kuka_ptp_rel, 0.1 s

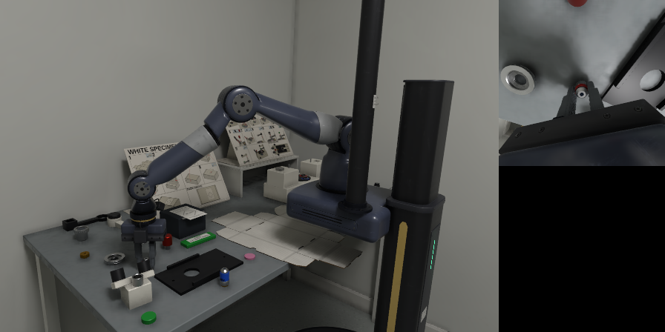R joints -61 80 44 0 56 107, 359 538 784, 0 0 -100, -71 -70 0, 24. Torso joints 571. Base. Camera -442 996 1265, 66 -72 -22, -74 -68 2

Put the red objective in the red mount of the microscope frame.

PTP_REL {A1 0.24, A2 -2.17, A3 2.20, A4 0.00, A5 -0.03, A6 -2.23}
GRIP(17.8)
